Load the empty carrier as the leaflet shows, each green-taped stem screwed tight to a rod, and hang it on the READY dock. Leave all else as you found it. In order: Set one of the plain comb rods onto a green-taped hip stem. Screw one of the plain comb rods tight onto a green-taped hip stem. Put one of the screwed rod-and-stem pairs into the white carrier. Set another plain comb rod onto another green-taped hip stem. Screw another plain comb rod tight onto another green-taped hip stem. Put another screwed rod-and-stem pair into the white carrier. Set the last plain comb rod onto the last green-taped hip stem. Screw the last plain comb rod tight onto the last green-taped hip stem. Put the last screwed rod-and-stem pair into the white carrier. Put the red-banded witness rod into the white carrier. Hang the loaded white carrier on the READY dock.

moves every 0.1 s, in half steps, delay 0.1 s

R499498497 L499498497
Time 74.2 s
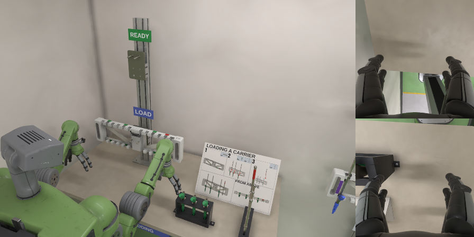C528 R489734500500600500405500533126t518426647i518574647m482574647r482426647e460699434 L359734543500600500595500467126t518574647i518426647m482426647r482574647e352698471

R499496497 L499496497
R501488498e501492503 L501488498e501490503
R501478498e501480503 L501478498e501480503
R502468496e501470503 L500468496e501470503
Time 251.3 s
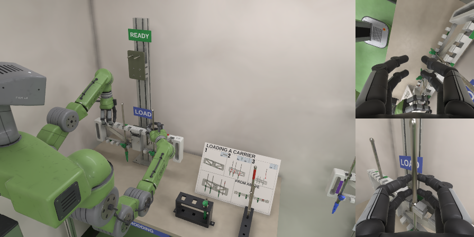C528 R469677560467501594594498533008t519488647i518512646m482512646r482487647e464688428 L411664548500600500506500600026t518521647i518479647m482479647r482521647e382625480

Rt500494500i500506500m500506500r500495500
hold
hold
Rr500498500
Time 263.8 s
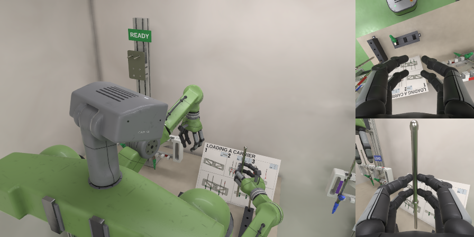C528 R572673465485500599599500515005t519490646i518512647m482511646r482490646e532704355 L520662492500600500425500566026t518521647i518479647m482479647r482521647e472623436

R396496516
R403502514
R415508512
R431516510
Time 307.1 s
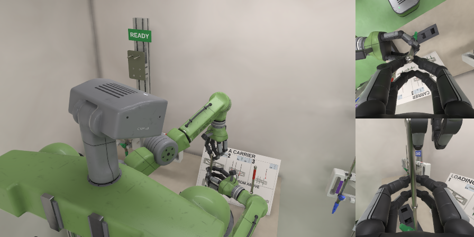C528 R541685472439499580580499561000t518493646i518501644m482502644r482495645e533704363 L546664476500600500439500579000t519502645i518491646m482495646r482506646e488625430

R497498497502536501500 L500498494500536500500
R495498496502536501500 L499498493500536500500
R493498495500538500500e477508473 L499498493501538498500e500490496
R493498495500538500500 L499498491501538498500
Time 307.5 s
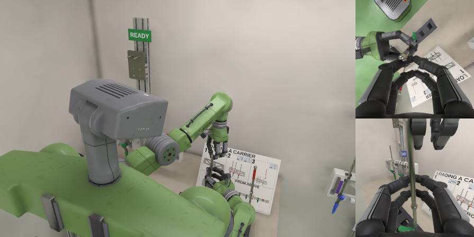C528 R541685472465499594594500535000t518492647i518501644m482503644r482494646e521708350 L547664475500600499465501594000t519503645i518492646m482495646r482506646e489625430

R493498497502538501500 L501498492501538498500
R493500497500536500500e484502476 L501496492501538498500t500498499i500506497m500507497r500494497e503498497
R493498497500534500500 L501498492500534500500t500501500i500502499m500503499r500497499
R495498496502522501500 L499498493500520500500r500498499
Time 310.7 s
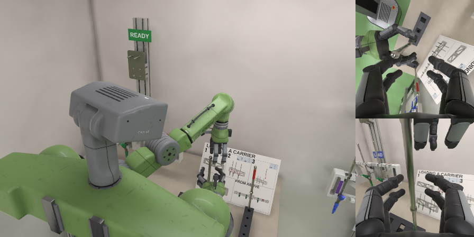C528 R541685471498499600600499502044t518470647i518530647m482530646r482470646e515709340 L548664473500600499497501600056t519536646i518464646m482464647r482536647e489624429

R498498495501490498500t500503499i500495499m500496499r500504499
R499500493503482499500t500508498i500489497m500489498r500511498
R499500493503476499500t500503500i500498500m500497500r500503500
R501500492503472497500t500503500i500496500m500497500r500503500
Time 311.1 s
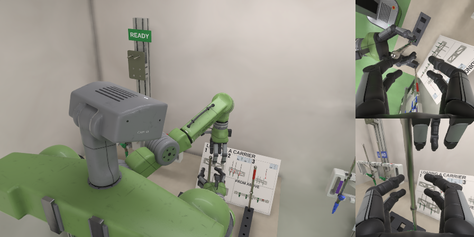C528 R541685471491498600600499509036t518473646i518526646m482527646r482473646e516710341 L548664473500600499497501600056t519536646i518464646m482464647r482536647e489624429

R501498492503470497500t500499501i500502501m500502501r500498501
R499498491503470497500t500501500i500497500m500497500r500503500
R498500490502470496500t500505499i500492498m500492498r500508498
R498500490502470496500t500501500i500499500m500500501r500501500
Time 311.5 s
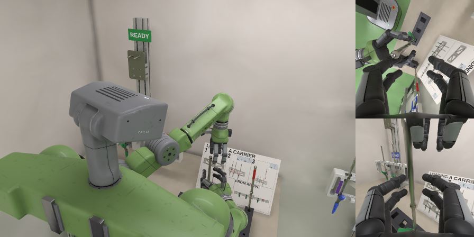C528 R541686469468496595595497532031t518475646i518523646m482524646r482476646e521711348 L548664474500600499497501600056t519536646i518464646m482464647r482536647e489624429

R499498491503470497500t500504499i500494499m500495499r500505499
R499498491503472497500t500499501i500503502m500502502r500498502
R499498493503474497500t500501500i500498500m500497500r500502500
R498498495501480498500t500499501i500503501m500502501r500498501
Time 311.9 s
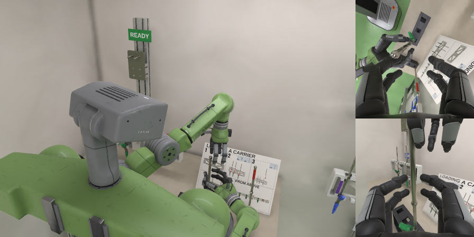C528 R541685467451495587587494549024t518479646i518519645m482520646r482480645e525710354 L548664474500600499497501600056t519536646i518464646m482464647r482536647e489624429

R500498496501488498500
R497498497500494500500
hold
hold
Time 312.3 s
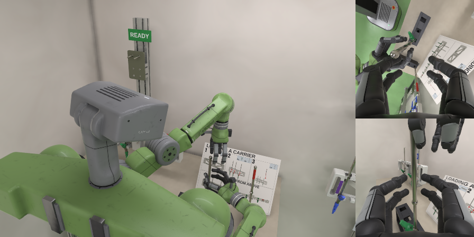C528 R541685466442494581582493557027t518478646i518521646m482521646r482479646e529709357 L548664474500600499497501600056t519536646i518464646m482464647r482536647e489624429

hold
R497500501t500502500i500498500m500498500r500502500
R497500501499500497500i500497499m500497499r500503499
Rt500507498i500490497m500490497r500509497
Rt500504500i500497500m500496500r500503500
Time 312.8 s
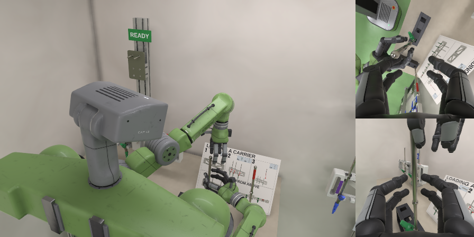C528 R541686466442495581581493558024t518479646i518519646m482520646r482480646e529708357 L548664474500600499497501600056t519536646i518464646m482464647r482536647e489624429

Rt500504500i500498501m500498501r500502501
Rt500502501i500499502m500499502r500501502
Rt500504501i500497501m500497501r500503501
Rt500504500i500496500m500496500r500504500
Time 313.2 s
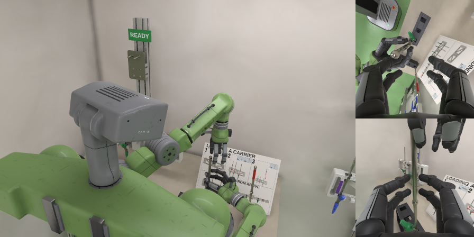C528 R541686466442495581581492558015t518484646i518516646m482516647r482484646e529708357 L548664474500600499497501600056t519536646i518464646m482464647r482536647e489624429

Rt500505500i500495500m500495500r500505500
Rt500505500i500495500m500495500r500505500
Rt501500500i500499500m500498500r500505500
Rt500504498i500493497m500493497r500506497
Rt500510495i500485493m500485493r500513493
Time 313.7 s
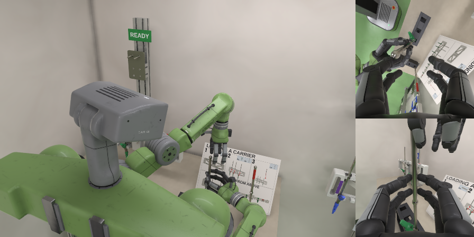C528 R541686466442495581581493558008t519488647i518512647m482512647r482488647e529708357 L548664474500600499497501600056t519536646i518464646m482464647r482536647e489624429

Rt500514493i500480490m500480490r500519490
hold
hold
R498498504497500501500
R498498510495500502500
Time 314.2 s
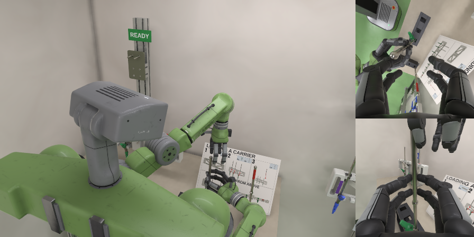C528 R541686467442496581581493558005t519490646i518511646m482511646r482489646e530708358 L548664474500600499497501600056t519536646i518464646m482464647r482536647e489624429

R498498516492500503500
R499498519490500502500
R499500517492500503500
R499500513493500501500
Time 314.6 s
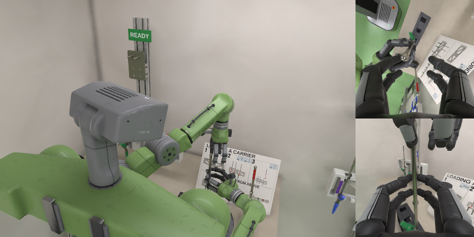C528 R541685470442499581581498558005t519490646i518511646m482511646r482490645e531707361 L548664473500600499497501600056t519536646i518464646m482464647r482536647e489624429

hold
R496500500r500516493
hold
hold
L490498494t500495500i500505500m500505500r500495500
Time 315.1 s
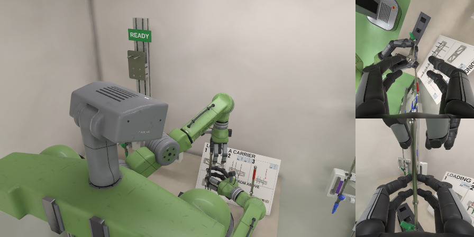C528 R541685471442500581581499558005t519490646i518511646m482511646r482490645e532707362 L548664473500600499497501600056t519536646i518464646m482464647r482536647e489624429

L485498489t500492500i500508500m500508500r500492500
L483496489t500488500i500512500m500512500r500488500
L485496489503496499500t500488500i500512500m500512500r500488500
L488498497502470501500t500489500i500512500m500512500r500488500
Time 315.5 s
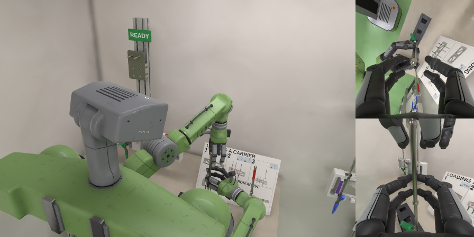C528 R541685471442500581581499558005t519490646i518511646m482511646r482490645e532707362 L546663472500600500496500600034t519524647i518475647m482475647r482526647e487626427

L490500504500440500500t500497499i500505499m500506498r500494498
L489498511500414500500t500499500i500501500m500502500r500498500e497486507
R496500500 L486498512500400500500t500499500i500501500m500502500r500498500e498496510
L487498510500406500500t500494499i500508498m500508498r500492498e498500510
